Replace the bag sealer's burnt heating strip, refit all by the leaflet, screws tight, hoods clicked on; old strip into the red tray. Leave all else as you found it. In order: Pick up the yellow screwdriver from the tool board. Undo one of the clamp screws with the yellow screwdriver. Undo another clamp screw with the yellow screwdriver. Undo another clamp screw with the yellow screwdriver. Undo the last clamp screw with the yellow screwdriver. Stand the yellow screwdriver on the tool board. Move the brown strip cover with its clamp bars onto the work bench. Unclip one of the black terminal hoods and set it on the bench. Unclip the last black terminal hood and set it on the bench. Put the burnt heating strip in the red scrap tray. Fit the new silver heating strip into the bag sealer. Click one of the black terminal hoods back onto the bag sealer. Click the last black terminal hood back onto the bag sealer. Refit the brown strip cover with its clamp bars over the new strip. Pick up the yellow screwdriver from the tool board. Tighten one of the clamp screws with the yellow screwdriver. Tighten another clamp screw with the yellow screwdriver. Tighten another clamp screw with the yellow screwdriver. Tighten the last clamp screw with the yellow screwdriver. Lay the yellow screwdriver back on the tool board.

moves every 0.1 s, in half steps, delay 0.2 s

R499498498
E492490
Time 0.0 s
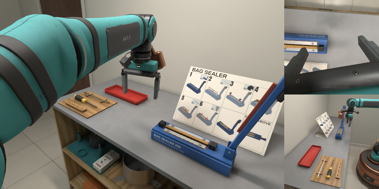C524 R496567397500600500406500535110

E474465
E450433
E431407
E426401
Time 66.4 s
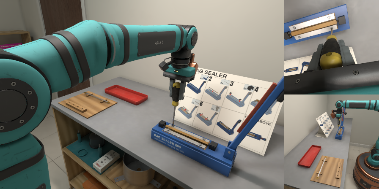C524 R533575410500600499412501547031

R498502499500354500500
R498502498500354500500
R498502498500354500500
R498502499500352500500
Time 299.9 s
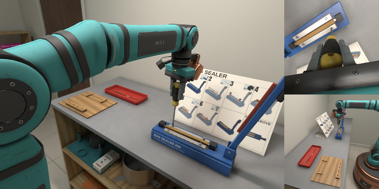C524 R533574410499600500451500587033

R498502500500646500500
R498502498500646500500
R499502498500646500500
R499502498500646500500
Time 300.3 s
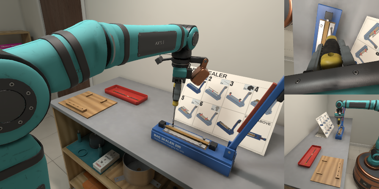C524 R533575410499600500529500596033

R499502498500646500500
R498502499500646500500
R498502499500646500500
R499502498500646500500
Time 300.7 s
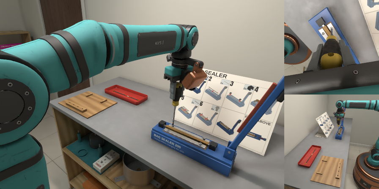C524 R533575410500600501593500536033

R498502498500626500500
R498502498500584500500
hold
R499502498500516500500
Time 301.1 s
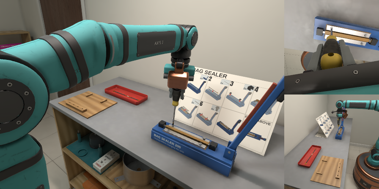C524 R533575410500600500593500463033

hold
hold
R499496498
R497490499500494500500
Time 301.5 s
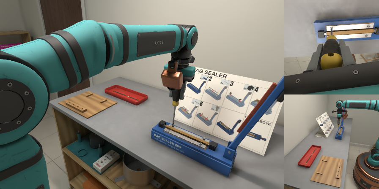C524 R533575410500600500588500452033

R497488499500456500500
R497488499502412499500
R499494498502378499500
R499498498502362499500
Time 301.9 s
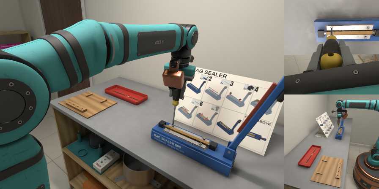C524 R533574410500600500593500463033

R498500498500358498500
R498500498500356498500
R498498499501356498500
R498498499500356500500
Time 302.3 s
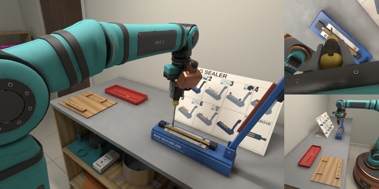C524 R533574410500600501589500546033

R498498499500358500500
R497498500500358500500
R497496499502356499500
R498496499502356499500
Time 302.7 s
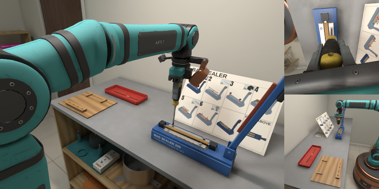C524 R533574410499600500529500596033

R498496498502356500500
R498496498500356500500
R497498497500356500500
R497498498500356500500
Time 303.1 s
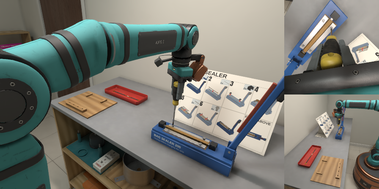C524 R533574410499600500451500587033

R497498497500356500500
R497496500500356500500
R497496499500356500500
R498496499500356500500
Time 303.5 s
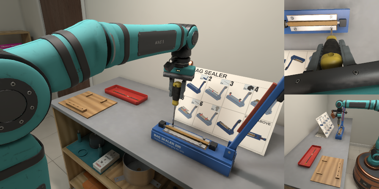C524 R533574410500600499403500524033

R498498498500356500500
R498498498500356500500
R499498497500356500500
R499496497500360500500
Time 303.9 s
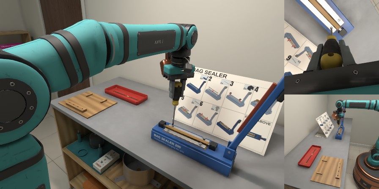C524 R533574410500600499415500447033

R499500499500392500500
R499506498500440500500
R497506499500510500500
R497504499500572500500
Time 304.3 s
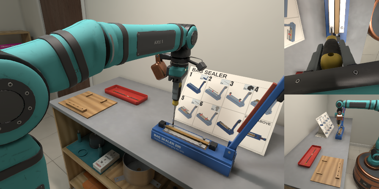C524 R533574409501600499464500407033

R497504499500616500500
R497502499500636500500
R499502498500644500500
R498502499500646500500
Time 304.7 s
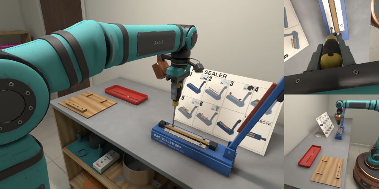C524 R533575410500600499431500427033

R498502499500646500500
R498502499500646500500
R498502500500646500500
R498502500500646500500
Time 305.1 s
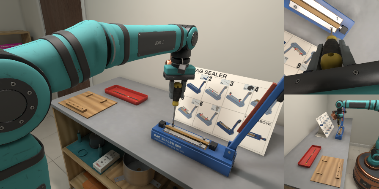C524 R533575410499600499400500509033

R498502499500646500500
R497502499500646500500
R499502498500646500500
R498502499500646500500
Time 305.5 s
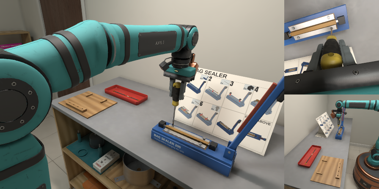C524 R533575410499600499437500578033

R498502499500646500500
R498502499500646500500
R498502500500646500500
R500502498500646500500
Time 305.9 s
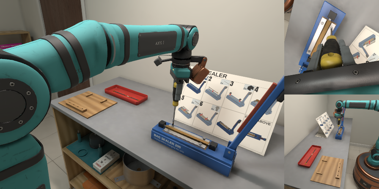C524 R533575410499600500513500599033

R499502498500646500500
R499502498500646500500
R499502499500646500500
R498502499500646500500
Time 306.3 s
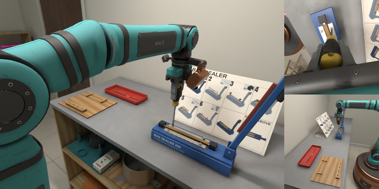C524 R533575410500600501581500559033

R498502499500646500500
R499502498500646500500
R498498498500618500500
R498492498500574500500
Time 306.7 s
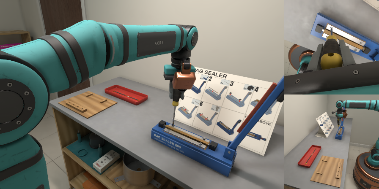C524 R533575410500600500598500483033

R499488498500506500500
R499488498500440500500
R499492498500392500500
R497498499500368500500
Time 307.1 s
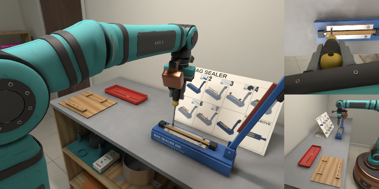C524 R533574410500600500591500459033

R498500498502360500500
R498500498502358500500
R498498498500356498500
R498498499501356498500
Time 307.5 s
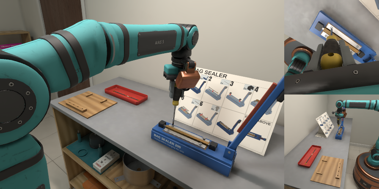C524 R533574410499600501592500538033

R497498501501356498500
R497496500500356500500
R497496499500356500500
R497496499500356500500
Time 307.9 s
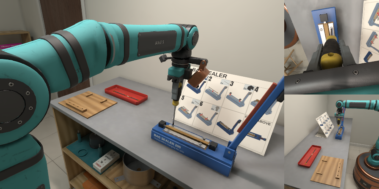C524 R533574410499600500546500589033

R498498498502356500500
R498498498502356500500
R499498498500356500500
R496496498500356500500
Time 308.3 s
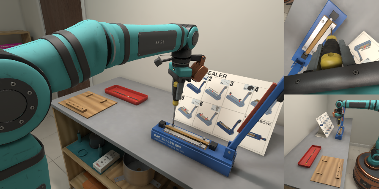C524 R533574410499600500458500591033

R497496498500356500500
R497496497500356500500
R498496497500356500500
R497498499500356500500
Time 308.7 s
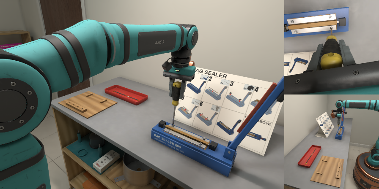C524 R533574410500600499405500532033

R498498498500356500500
R498498500500356500500
R499496498500356500500
R498496499500356500500
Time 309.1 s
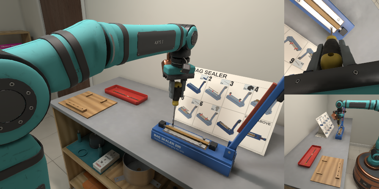C524 R533574410500600499411500454033

R498498499500378500500
R499504498498420501500
R499508498498460501500
hold
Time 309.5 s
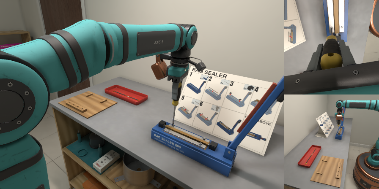C524 R533574410501600500462500407033

hold
hold
R497502499
hold
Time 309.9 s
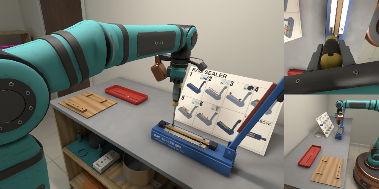C524 R533575410500600499468499405033

R497502499500506500500
R497502499500542500500
R497502499500586500500
R497502499500620500500
R497502499500638500500
R499502498500644500500
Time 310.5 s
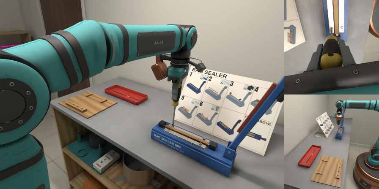C524 R533575410500600499437499422033

R498502499500646500500
R498502499502646501500
R498502499500646500500
R498502500500646500500
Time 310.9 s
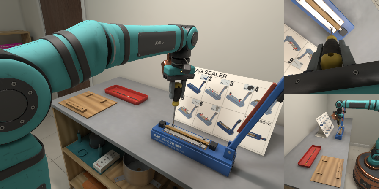C524 R533575410500600499402499480033

R498502500500646500500
R497502499502646499500
R497502499502646499500
R497502500502646499500
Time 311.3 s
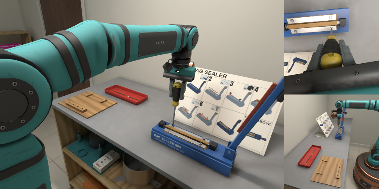C524 R533575410499600499424500565033

R498502499500646500500
R498502499500646500500
R498502499500648500500
R498502500500648500500
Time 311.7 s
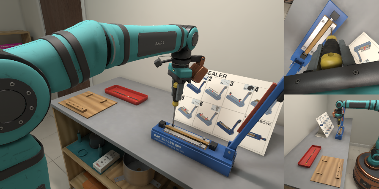C524 R533575410499600500484500599033

R500502498500646500500
R499502498500646500500
R499502498500646500500
R499502499500646500500
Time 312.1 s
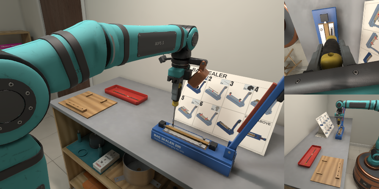C524 R533575410499600500568500573033

R498502499500646500500
R499502497500646500500
R498502498500646500500
R498498498500614500500
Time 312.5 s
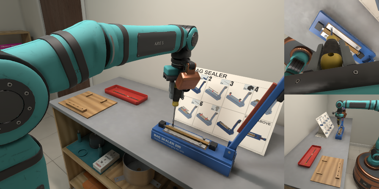C524 R533575410500600500600500501033

R498490498500570500500
R499488498500500500500
R499488498500436500500
R499494498500388500500
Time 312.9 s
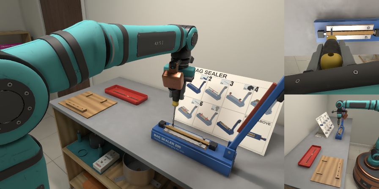C524 R533574410500600500590500456033

R497498499500366500500
R498500498500358500500
R498500500500358498500
R498498500500358498500
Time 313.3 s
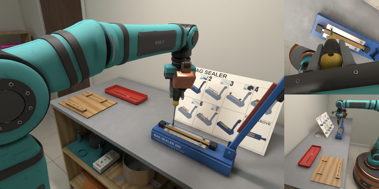C524 R533574410500600500598500521033

R498498499501356498500
R497496498500356500500
R497498497500356500500
R497498499500356500500
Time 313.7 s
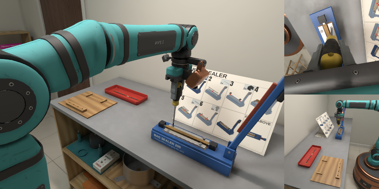C524 R533574410500600500552500585033

R497498499500356500500
R498496500502356500500
R498496500502356500500
R498496499502356501500
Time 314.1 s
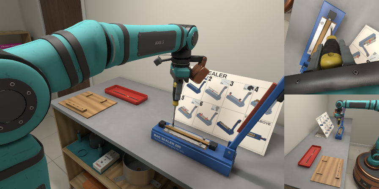C524 R533574410500600500475500597033

R496496498500356500500
R497498498500356500500
R497498497500356500500
R498498497500356500500
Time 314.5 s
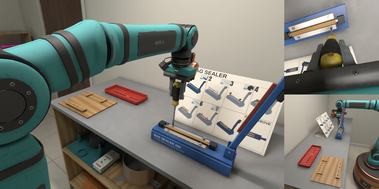C524 R533574410500600500418500557033

R499496498500356500500
R498496498500356500500
R498496498500356500500
R499498497500356500500
